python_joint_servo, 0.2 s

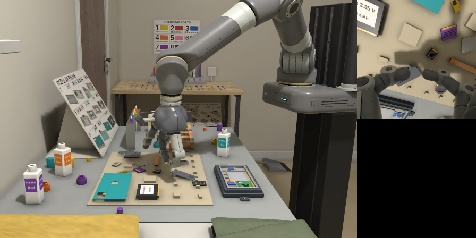R joints -49 57 -38 81 17 65 69, 647 257 46, 0 -6 -100, 11 -99 6, 21, tips 0 -23 158, 30 125 157, 0 21 160, -30 124 157. Torso joints 728. Camera 914 1213 407, -29 -93 -23, -96 29 2
arm.servo_j([-0.851, 0.998, -0.670, 1.405, 0.301, 1.143, 1.210])
arm.gripper.move(0.021)
arm.move_thumb(0.000, -0.023, 0.158)
arm.move_index(0.030, 0.125, 0.157)
arm.move_middle(0.000, 0.021, 0.160)
arm.move_ring(-0.030, 0.124, 0.157)
torso.move(0.728)

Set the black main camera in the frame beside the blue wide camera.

arm.servo_j([-0.839, 1.059, -0.758, 1.352, 0.371, 1.231, 1.428])
arm.gripper.move(0.020)
arm.move_thumb(0.000, -0.024, 0.157)
arm.move_index(0.030, 0.124, 0.157)
arm.move_ring(-0.030, 0.124, 0.158)
